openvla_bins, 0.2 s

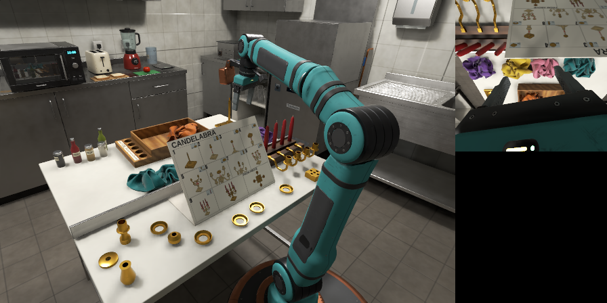R 60 -193 1085, -12 84 54, -59 37 -71, 91. Base. Camera 663, 2 -88 -47

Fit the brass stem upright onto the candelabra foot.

123 134 89 139 124 141 144 128 128 128
